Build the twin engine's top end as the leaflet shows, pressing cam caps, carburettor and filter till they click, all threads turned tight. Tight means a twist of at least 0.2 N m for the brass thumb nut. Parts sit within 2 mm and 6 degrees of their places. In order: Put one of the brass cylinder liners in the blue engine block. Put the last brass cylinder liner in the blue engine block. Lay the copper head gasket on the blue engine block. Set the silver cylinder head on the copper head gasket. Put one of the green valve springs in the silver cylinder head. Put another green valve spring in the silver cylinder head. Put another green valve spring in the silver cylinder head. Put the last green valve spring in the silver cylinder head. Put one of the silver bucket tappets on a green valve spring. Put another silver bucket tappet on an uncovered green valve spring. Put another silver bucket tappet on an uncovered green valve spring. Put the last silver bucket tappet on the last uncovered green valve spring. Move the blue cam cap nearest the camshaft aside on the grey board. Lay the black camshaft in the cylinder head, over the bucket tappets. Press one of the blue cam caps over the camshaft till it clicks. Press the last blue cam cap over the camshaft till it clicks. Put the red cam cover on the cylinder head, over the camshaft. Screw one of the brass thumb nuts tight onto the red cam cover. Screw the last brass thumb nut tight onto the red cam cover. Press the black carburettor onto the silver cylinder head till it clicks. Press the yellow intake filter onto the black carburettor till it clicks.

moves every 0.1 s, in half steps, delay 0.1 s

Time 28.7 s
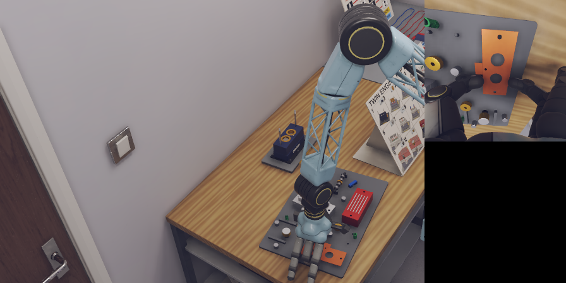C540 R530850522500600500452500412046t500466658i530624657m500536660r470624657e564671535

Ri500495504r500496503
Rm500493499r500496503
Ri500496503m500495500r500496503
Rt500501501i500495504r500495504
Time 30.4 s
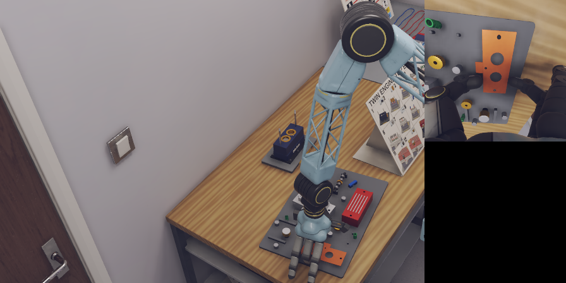C540 R530848522500600500452500413050t500463657i530618662m500537664r470618662e565670535

R500472500i500505496m500498498r500505496
R500476500i500505496m500499498r500505496
R501480502i500503497r500503497
R500488500i500501499
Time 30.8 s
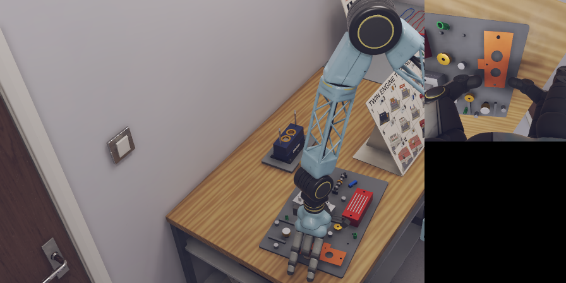C540 R530842522500600500452500413050t500462659i530624658m500535662r470624658e569666537

R500494500i500502498r500502498
Ri500505496
Ri500504496
Ri500502498
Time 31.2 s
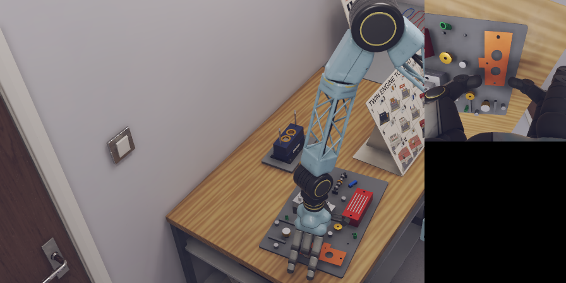C540 R530841522500600500452500412050t500462659i530624658m500536662r470622659e571665537

hold
hold
R500510500498500497500
R500520500497502495500
R500530500494502494500
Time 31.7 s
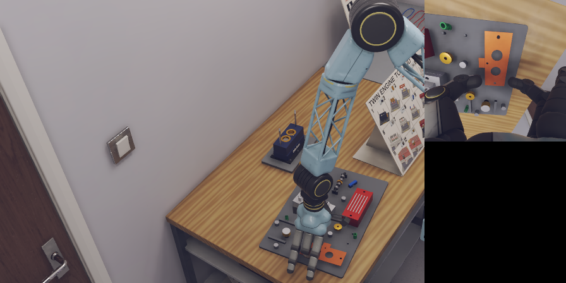C540 R530842522501600500452500412050t500462659i530625657m500536662r470623658e570666538

R500530500494502494500
R500528500
R499522503
R500514500499500498500
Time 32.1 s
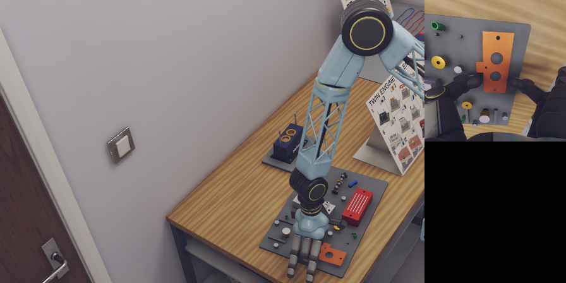C540 R530848522505600497450500413050t500462659i530625657m500536662r470623658e566671543

R502506499
R500502500500500500500
hold
hold
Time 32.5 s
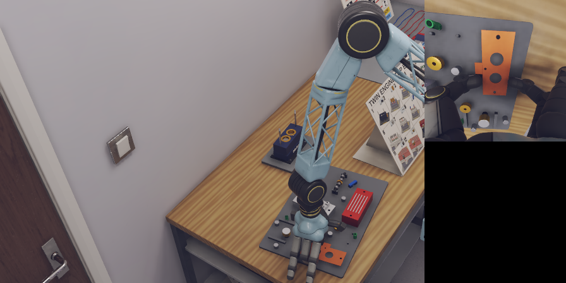C540 R530849522506600496450500413050t500462659i530625657m500535661r470623658e565673544

R501500502t500502499m500498499r500502498
R500498500t500506499m500495499
Rt500509499m500491499
Rt500511500m500501500r500502498
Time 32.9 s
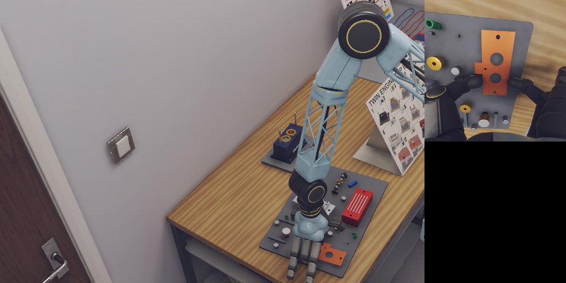C540 R530849522505600496450500413044t500465658i530625657m500533661r470623659e565673543

Rt500500499m500496499
Rt500502498i500497503m500490497r500501499
Ri500494505r500499500
Rr500499501
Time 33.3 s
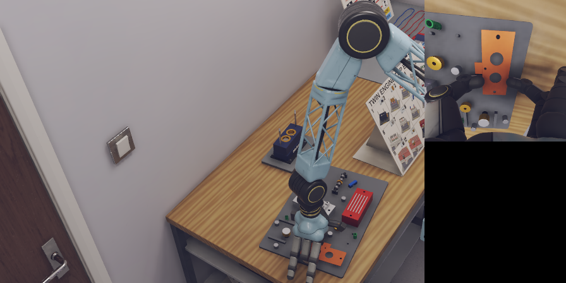C540 R530849522505600496450500413042t500466659i530624658m500531661r470621660e565673543

Rr500499500
Ri500496503r500501499
hold
Ri500496503r500496503
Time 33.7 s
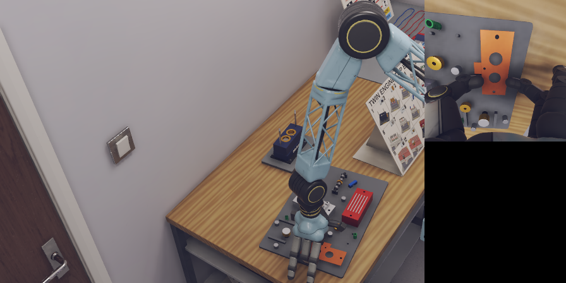C540 R530849522505600496450500413042t500465659i530618663m500530661r470619662e565673543

hold
R501498502
R501494502
R500488500
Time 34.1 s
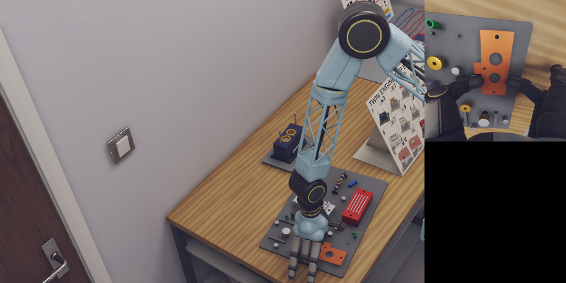C540 R530849522505600497450500413042t500465659i530615665m500530661r470615665e565673543

R502484499
R502480499
R500480500
R498480501
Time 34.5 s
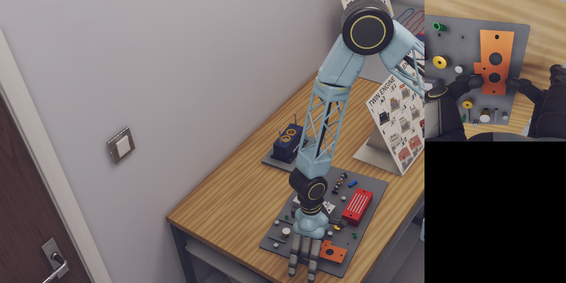C540 R531846522505600497450500413042t500465659i530615665m500530661r470615665e567671544

R500486500
R500490500
hold
hold
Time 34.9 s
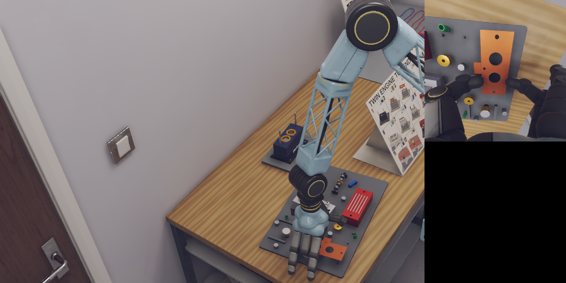C540 R530843522505600497450500413042t500465659i530615665m500530661r470615665e569669544

hold
R500494500
R501488502
R501482506
R500476512500502500500
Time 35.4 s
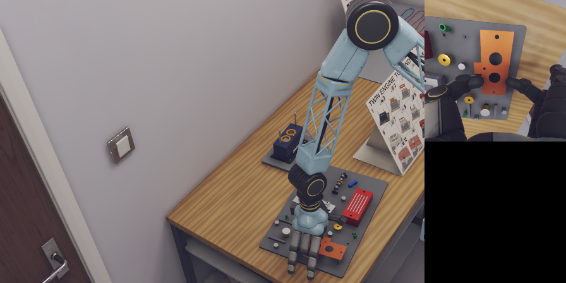C540 R530842522505600497450500413042t500465659i530615665m500530661r470615665e570668544

R499466528500508500500
R500458548502514499500
R500454573502526499500
R499454588502534499500
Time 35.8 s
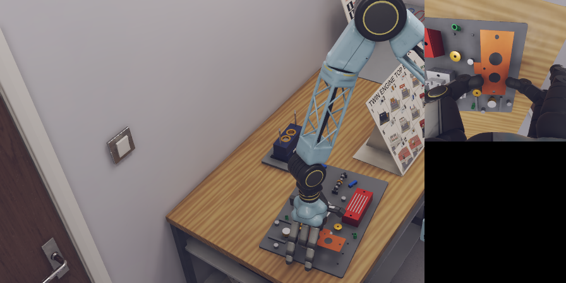C540 R530836527505600497446500416042t500465659i530615665m500530661r470615665e576664548

R498458595502540499500
R498462599503540501500
R498466599503540501500
R499468601503540501500
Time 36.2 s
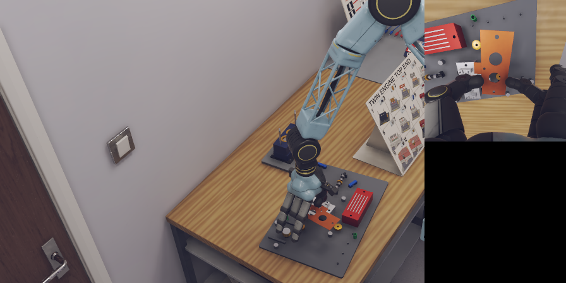C540 R530827546504600497426501432042t500465659i530615665m500530661r470615665e586659554

R499470601503540498500
R498472602503540498500
R497472600503540501500
R498474602503540501500
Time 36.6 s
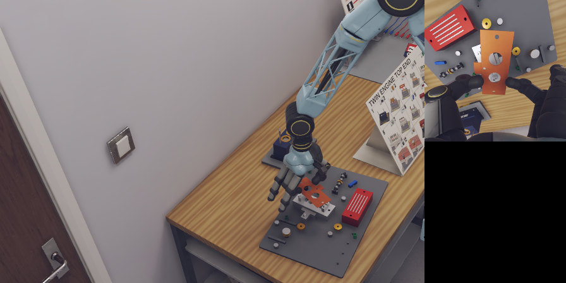C540 R530821566504600497411502455041t500465659i530615665m500530661r470615665e593657559

R500474603503540501500
R499476601503540501500
R499478604503540501500
R498480602503540501500
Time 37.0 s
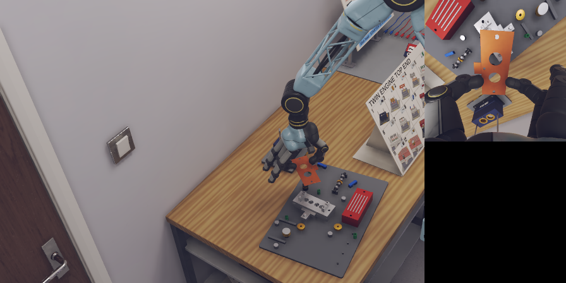C540 R530816587502600498402502482041t500465659i530615665m500530661r470615665e597657564

R499480604503540501500
R498480602503538501500
R499480604503538501500
R499484604503540501500
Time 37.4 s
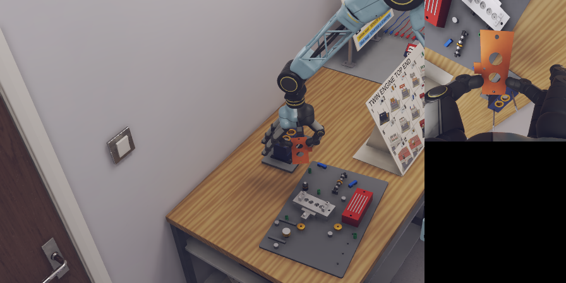C540 R529812607502600498401502510041t500465659i530615665m500530661r470615665e598660569

R499486604503540501500
R499486604503540501500
R499488604501540502500
R500492603501538502500
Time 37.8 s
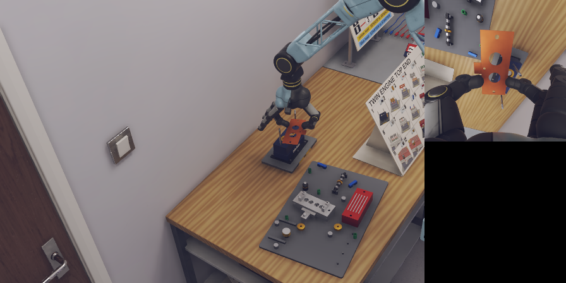C540 R529809628501600499407501537041t500465659i530615665m500530661r470615665e597664575

R499498588503530501500
R499502567503520501500
R498506538
R500504521
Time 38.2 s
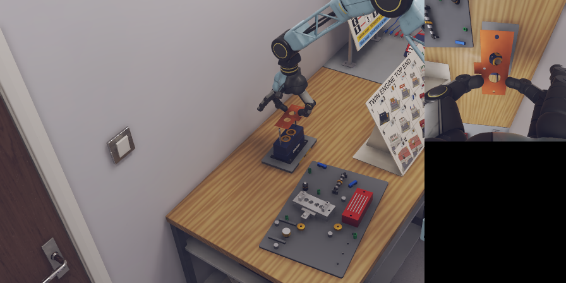C540 R529808646501600499418501557041t500465659i530615665m500530661r470615665e595671582

R499504507
R499502503
hold
hold
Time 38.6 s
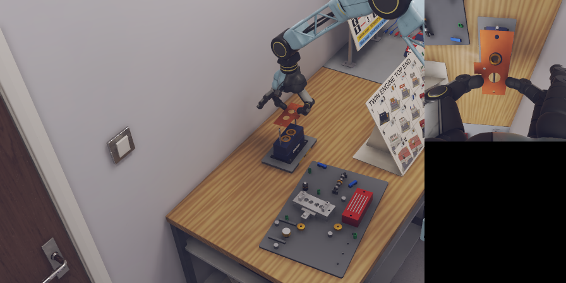C540 R528809649500600500418500557041t500465659i530615665m500530661r470615665e595672583

hold
hold
hold
R499500498
R497500495
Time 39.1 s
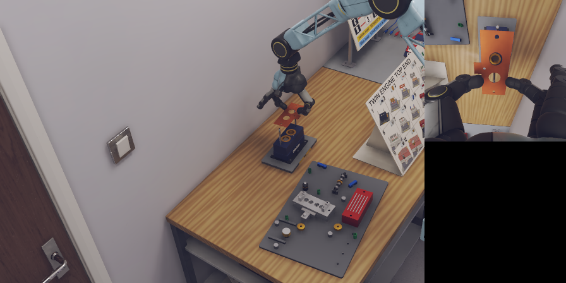C540 R529809649500600500418500557041t500465659i530615665m500530661r470615665e595672583

R495500491
R494500490
R491500489
R491502489499502503500
